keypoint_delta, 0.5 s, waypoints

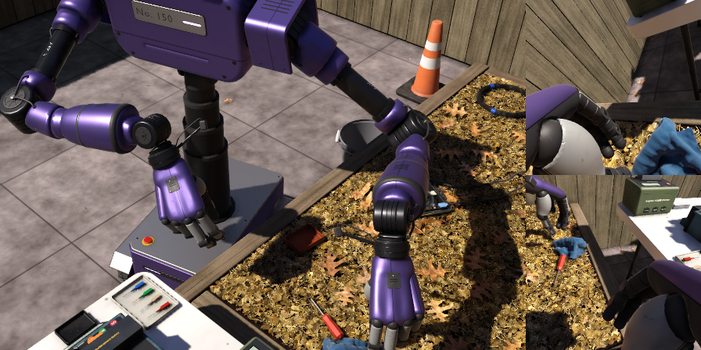R -146 1319 1378, 40 89 21, 14 17 -98, 49, tips 26 44 218, 41 120 219, 11 120 219, -17 70 116, -37 69 104. L 296 1417 1049, -1 100 1, 0 -1 100, 30, tips 27 -54 217, 42 -111 219, 11 -110 219, -17 -70 115, -38 -69 104. Camera 2066, 0 63 77, 100 0 0

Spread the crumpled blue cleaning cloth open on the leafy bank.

R500500500501501496500499504t500501499i500500500m500500500r500500500l500500500 L500533508488501503517501498t500501500i500500500m500500500r499500500l501501500
